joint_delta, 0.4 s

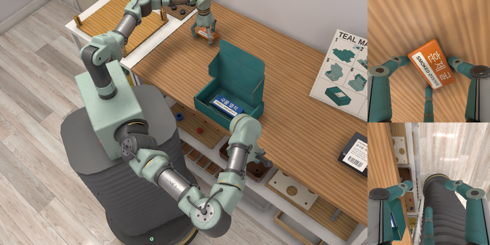R joints 132 74 -115 123 -114 120 12, 356 -379 157, 1 0 -100, -100 9 -1, 76, tips 0 -46 146, 40 23 146, -40 23 147. L joints 94 48 -102 68 -115 99 13, 580 405 17, 0 0 -100, 91 41 0, 90, tips 0 53 147, 46 -27 147, -46 -26 147. Torso joints 311. Base. Camera 38 -902 1346, 14 55 -83, 91 -41 -12

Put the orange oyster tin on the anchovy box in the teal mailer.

R500500500500500500500499t500499500i500500500m500501500 L500500500500500500500485t500493500i493504500m507503500 B500500500
